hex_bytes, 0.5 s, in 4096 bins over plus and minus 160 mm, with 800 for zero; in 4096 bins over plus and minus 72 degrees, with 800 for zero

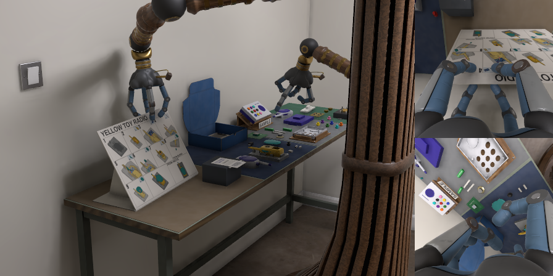R 384 584 2568, -21 93 32, -57 15 -81, 84, tips 0 35 122, 35 0 132, -1 139 161, -34 0 132. L -224 526 2109, 11 99 -7, 26 -9 -96, 55, tips 0 37 179, 37 0 179, 0 -37 179, -37 0 179. Base. Camera 783, 0 28 96, 100 1 0

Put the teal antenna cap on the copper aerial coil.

80080080080080080090F80080080080080080080080080080080080080B804808800800800B82800800800800800800800800800800800800800800800
